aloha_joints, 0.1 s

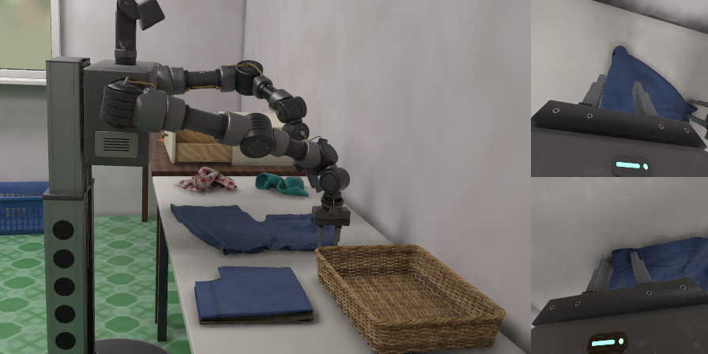R joints 81 -11 -145 21 -55 45 47, 675 -136 15, -2 0 -100, -100 -5 2, 38. L joints 98 11 -117 77 -60 -11 -17, 683 134 130, 42 4 -91, 11 -99 0, 48. Torso joints 711. Base. Camera 246 -1867 666, 12 96 -24, 99 -11 6
[1.710, 0.187, -2.041, 1.342, -1.040, -0.188, -0.290, 0.44, 1.420, -0.186, -2.539, 0.370, -0.962, 0.780, 0.827, 0.35, 0.711, 0.000, 0.000, 0.000]

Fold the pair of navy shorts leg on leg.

[1.709, 0.186, -2.041, 1.339, -1.039, -0.186, -0.292, 0.44, 1.416, -0.185, -2.539, 0.372, -0.964, 0.784, 0.827, 0.33, 0.711, 0.000, 0.000, 0.000]
